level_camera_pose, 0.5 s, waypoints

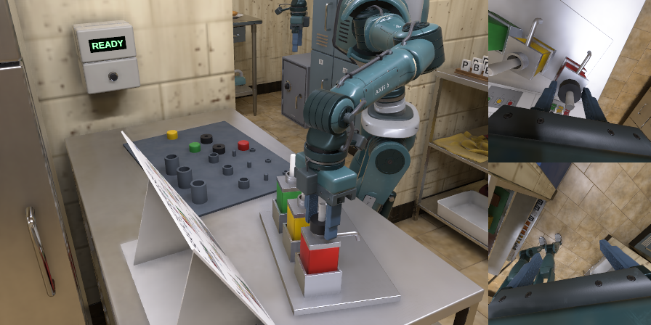R 208 387 1826, 0 100 0, 25 0 97, 110. L 124 446 643, 0 100 1, 45 1 -89, 48. Base. Camera 1475, -1 45 89, 100 2 0
R552597706500600500525500597110 L531611411500600501545501411048 B500500500

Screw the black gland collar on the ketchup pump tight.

L531611411500600500521500402031
